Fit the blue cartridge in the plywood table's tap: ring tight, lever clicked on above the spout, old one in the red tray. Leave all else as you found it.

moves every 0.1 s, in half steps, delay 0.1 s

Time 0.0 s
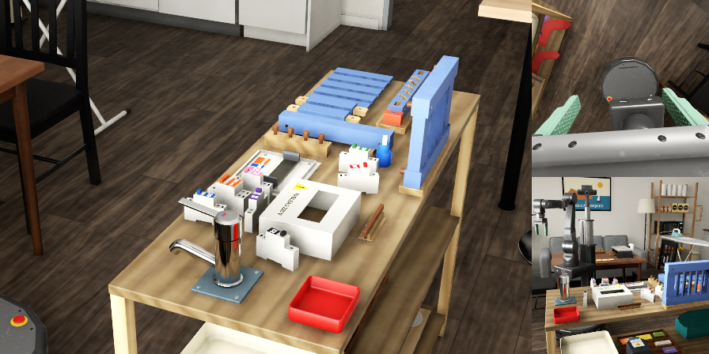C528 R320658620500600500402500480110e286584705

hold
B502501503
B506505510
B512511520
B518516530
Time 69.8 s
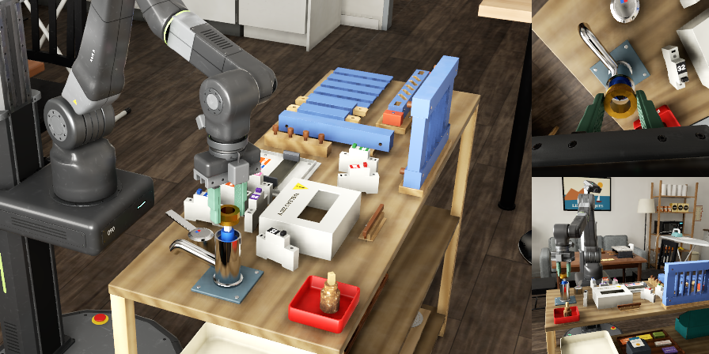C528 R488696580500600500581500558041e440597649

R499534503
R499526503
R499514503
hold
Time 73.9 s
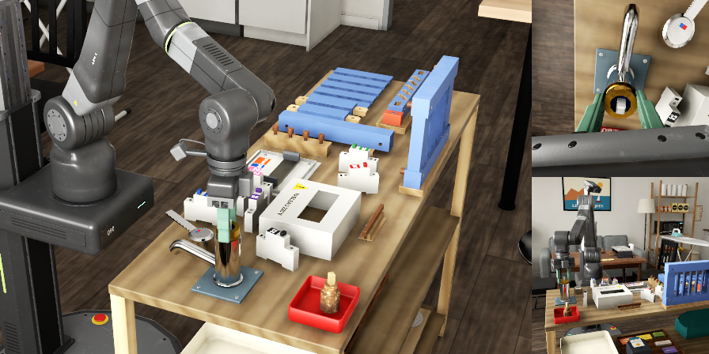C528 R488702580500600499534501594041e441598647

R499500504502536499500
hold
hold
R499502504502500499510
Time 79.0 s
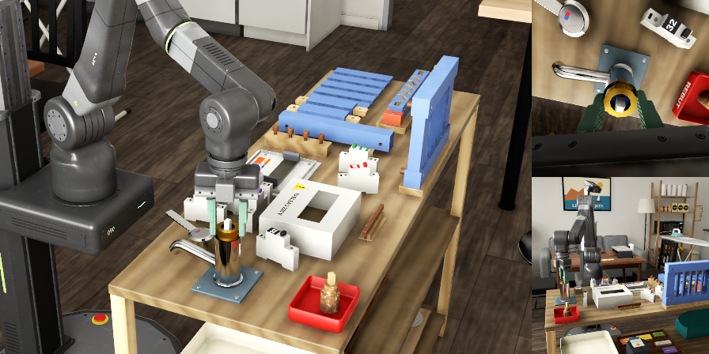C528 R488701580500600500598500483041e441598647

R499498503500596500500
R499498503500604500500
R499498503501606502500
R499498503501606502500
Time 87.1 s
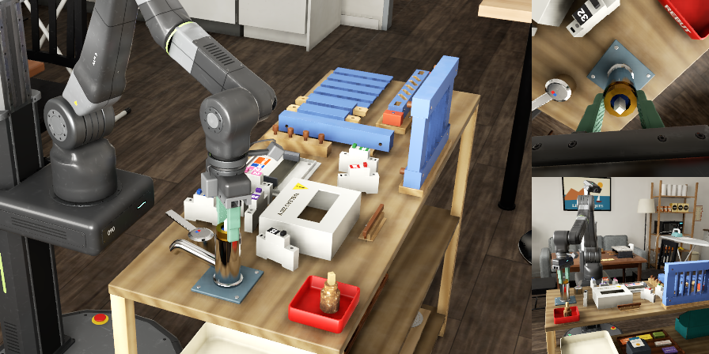C528 R488701580500600500518500402041e441598647

R499498503500606500500
R499498503500606500500
R499498503501606502500
R497498503501606502500
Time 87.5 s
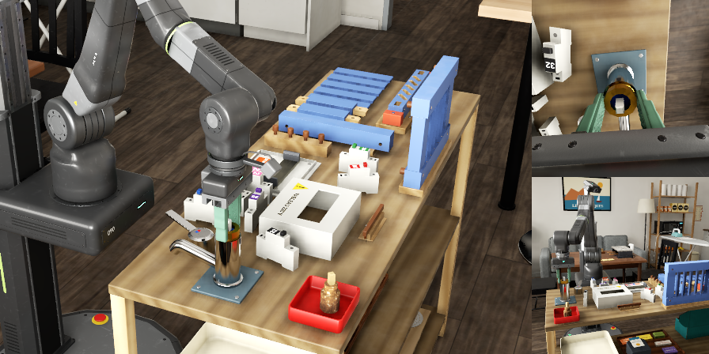C528 R488701580500600500442500418041e441598647

R499498503500606500500
R499498504500606500500
R499498504500608500500
R499498504500608500500
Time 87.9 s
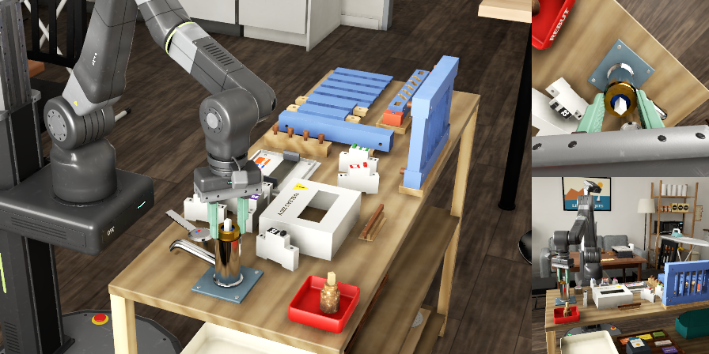C528 R488701580500600500401500485041e441598647

R499498504500606500500
R499498504500606500500
R499498504500606500500
R499498504502606499500
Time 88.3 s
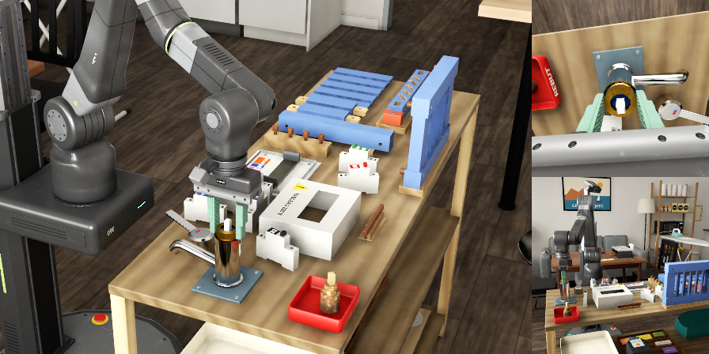C528 R488702580500600500420500560041e441598647

R499498504502606499500
R501498504500606500500
R501498504500606500500
R501498504500608500500
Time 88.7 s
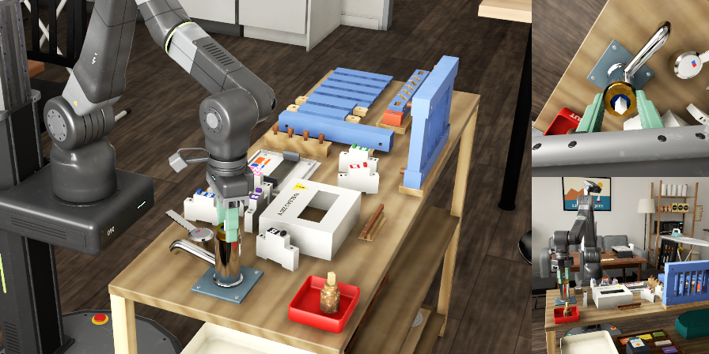C528 R488702580500600500487500599041e441598647

R501498504500604500500
R501498502500586500500
R501498502500564500500
R501498502500536500500
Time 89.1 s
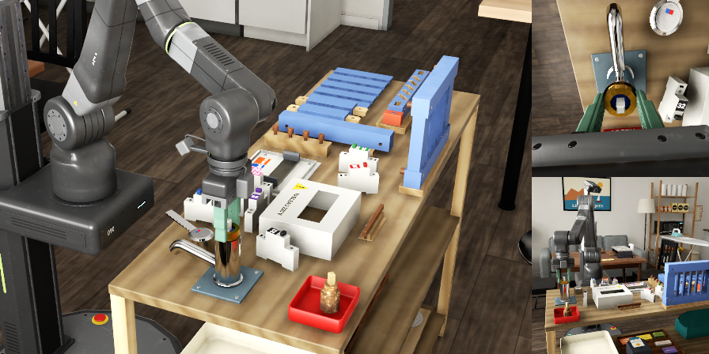C528 R488702580500600500549500587041e441598647

hold
hold
R501498502500500500510
hold
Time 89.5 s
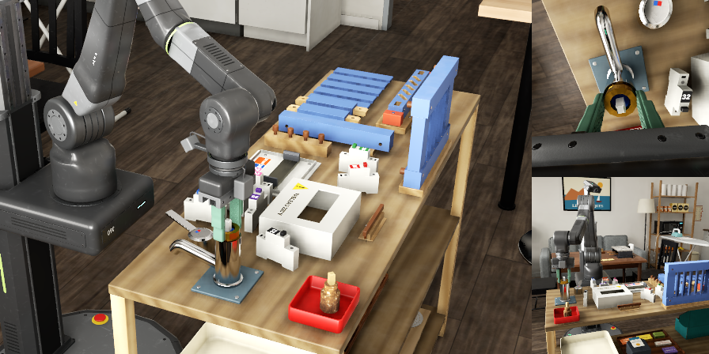C528 R488702580500600500555500584041e441598647

hold
hold
hold
hold
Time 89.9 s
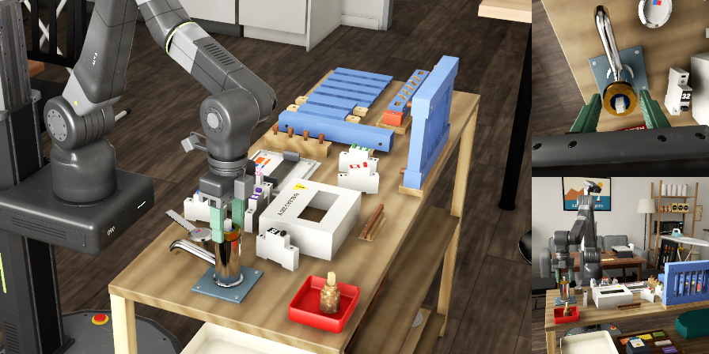C528 R488702580500600500555500584051e442598647

R499498503500494500500
R499498503500476500500
R499498503500452500500
R499498503500426500500
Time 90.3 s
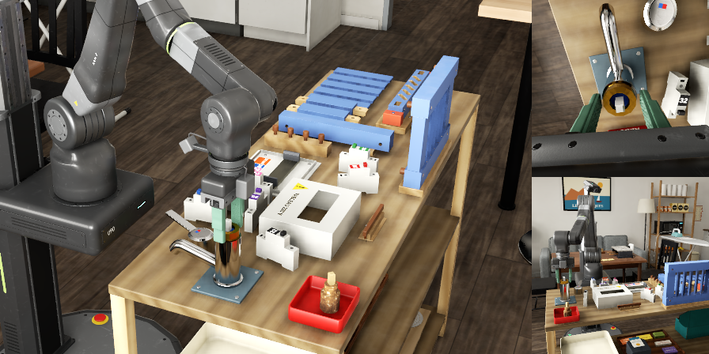C528 R488702580500600500538500592051e442598647

R498498501500406500500
R498498501501398497500
R499498503502396499500
R497498503500396500500
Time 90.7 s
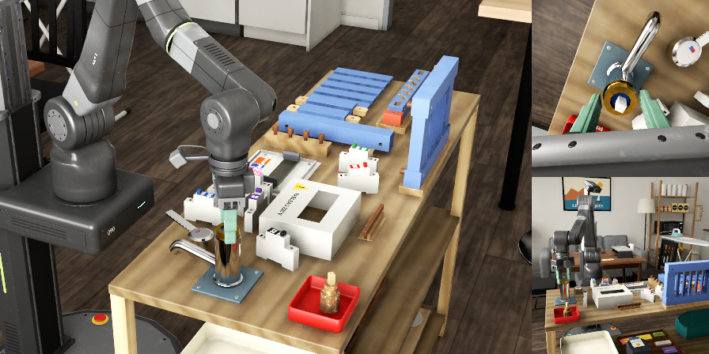C528 R488701580500600501466500594051e442598647

R499498503500396500500
R498498501499398498500
R498498501499398498500
R499498503500396500500
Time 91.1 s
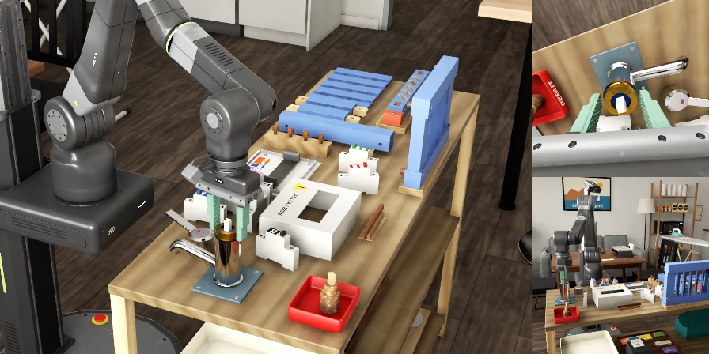C528 R488701580500600500410500544051e441598647

R499498503500396500500
R499500503500396500500
R499498503500396500500
R499498503500396500500
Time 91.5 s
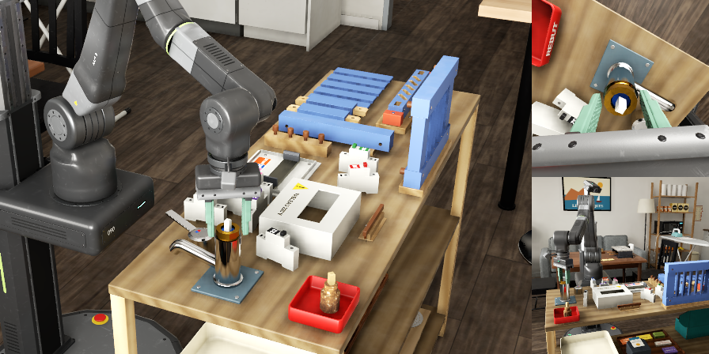C528 R488701580500600500406500467051e442598647

R498498501500396500500
R498498501500398500500
R499498503499398498500
R499498503499396498500
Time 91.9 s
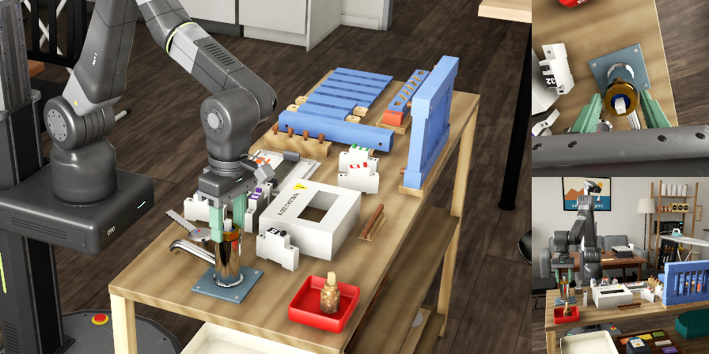C528 R488701580500600500455500411051e441598647

R499498503500396500500
R499498503500396500500
R499498503500396500500
R496498501500396500500
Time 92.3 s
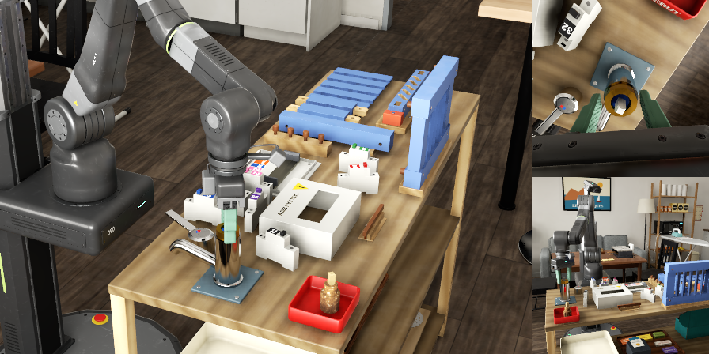C528 R488701580500600501531500405051e441598647

R498498501500400500500
R499498503499416498500
R499498503499438498500
R499498503500466500500
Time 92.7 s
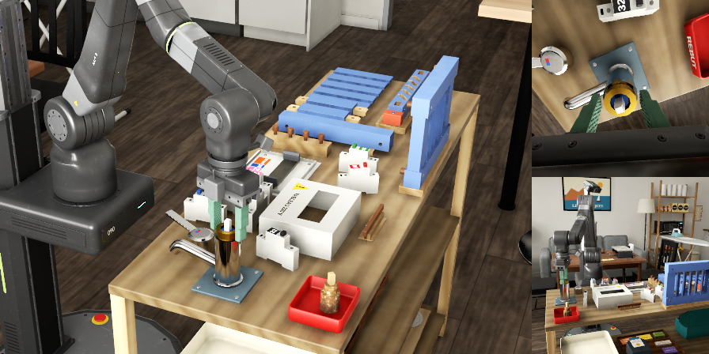C528 R488701580500600500581500442051e441598647

hold
hold
R498498501500500500460
R498498501500500500460
R499498503499500498460
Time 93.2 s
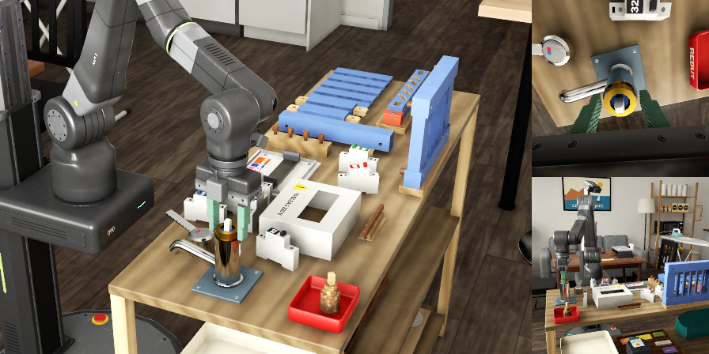C528 R488701580500600501584501446051e442599647

R499498503497500499460
R499498503498504501490
R499498503500524500490
R499498503500548500490
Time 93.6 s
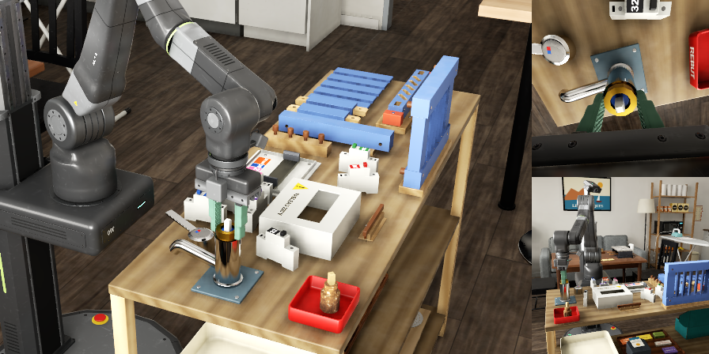C528 R488701580500600500582500443041e442598647

R499498503500574500500
R499498503500594500500
R499498503500602500500
R499498503500602500500
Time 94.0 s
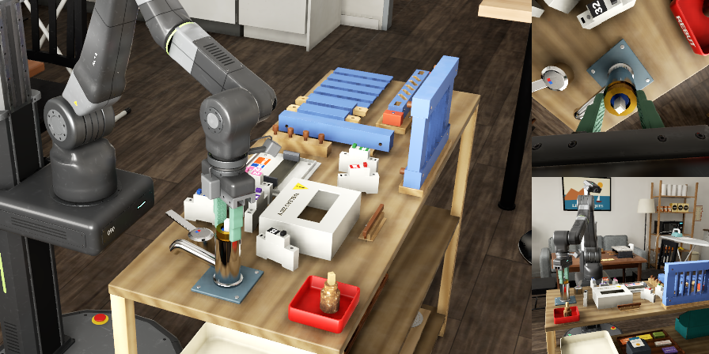C528 R488701580500600500536500407041e441598647

R499498503500602500500
R499498503500604500500
R499498503500604500500
R499498503500604500500
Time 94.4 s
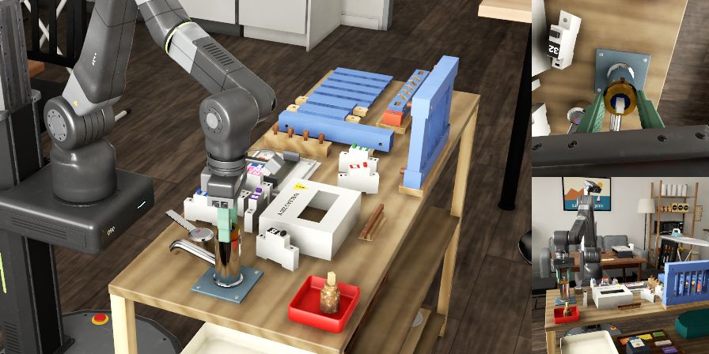C528 R488701580500600500461500408041e441598647

R499498503501602502500
R499498503501602502500
R499498503500594500500
R499498503500586500500
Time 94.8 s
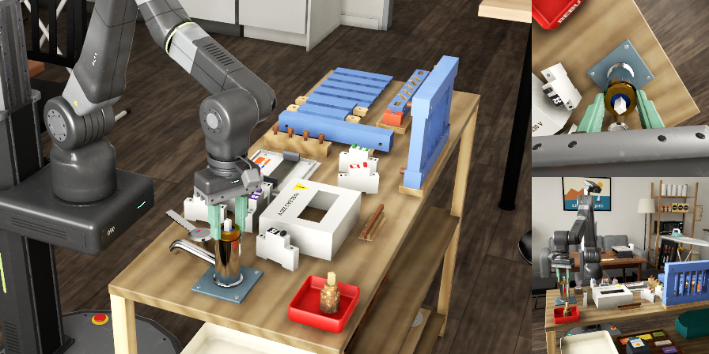C528 R488701580500600500408500461041e441598647

R499498503500578500500
R499498503500570500500
R499498503500560500500
R499498503500548500500
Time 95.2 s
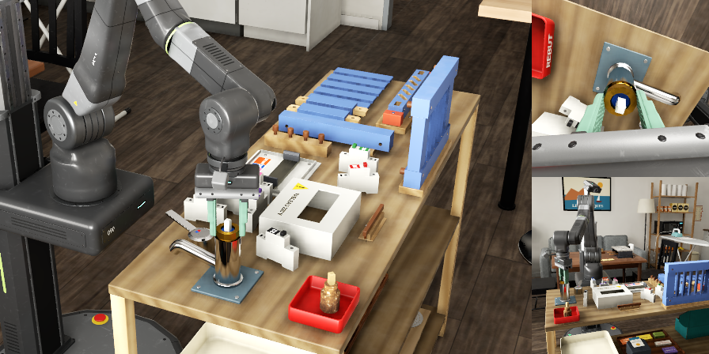C528 R488701580500600500401500512041e441598647

R499498503500530500500
hold
hold
R499498503500506500511
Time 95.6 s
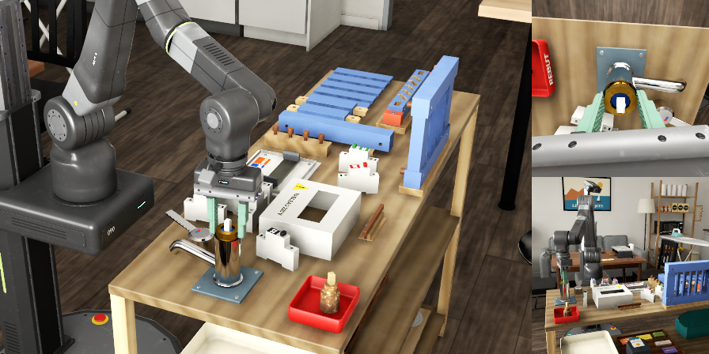C528 R488701580500600500404500527042e441598647

hold
hold
hold
R499494503
R498474501
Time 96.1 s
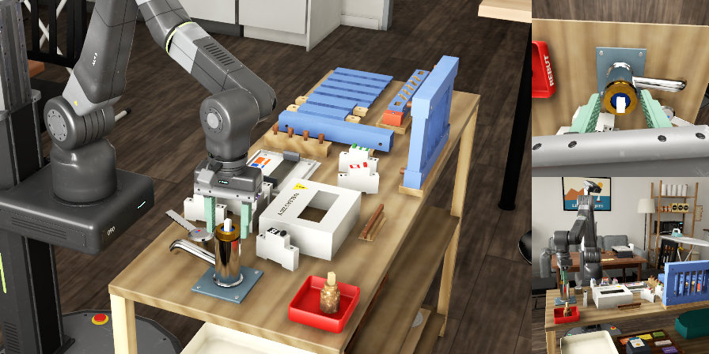C528 R488701580500600500404500529053e441598647

R497454503500498500515
R490458519500486500500
R483476536500470500500
R473502554500450500500
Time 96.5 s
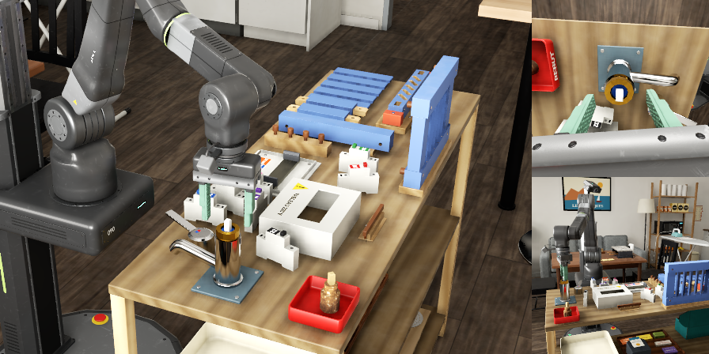C528 R487694583500600500402500522068e437595652

R466522565500434500500
R465534568500428500500
R467538567500426500500
R466544565500424500500
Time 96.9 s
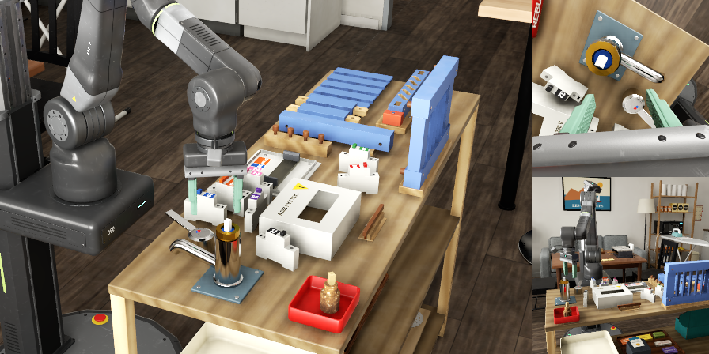C528 R480699596500600500404500474068e432591659

R468546560500428500500
R476546547500444500500
R484540531500460500500
R491524516502480499500
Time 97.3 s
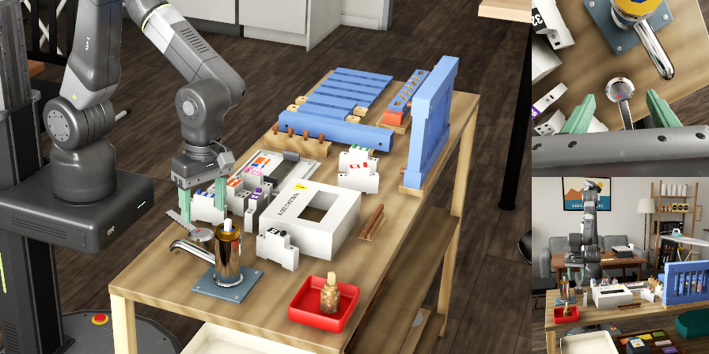C528 R474709608500600500427500432068e431590662

R496506506502494499500
hold
hold
hold
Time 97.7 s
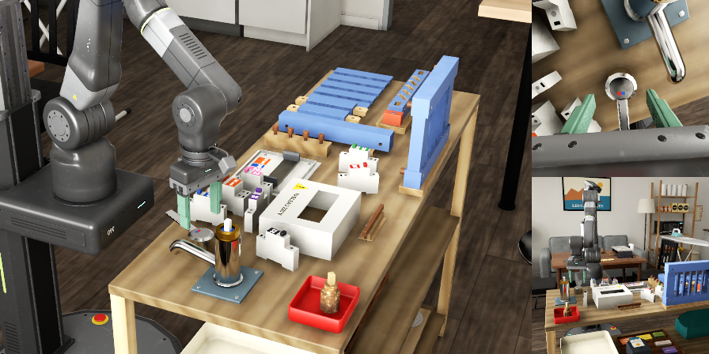C528 R474711609500600501431501428068e431590662

hold
R500500500
hold
R500500500
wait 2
R498516501498500501497
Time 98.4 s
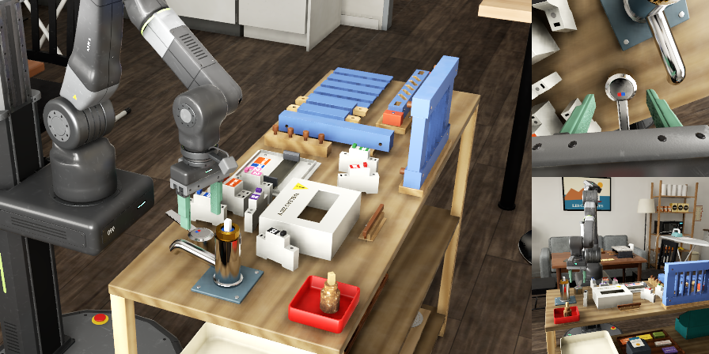C528 R474712608500600501431501428068e431590662

R498536501
R499554503500498500500
R499560503
R498550501
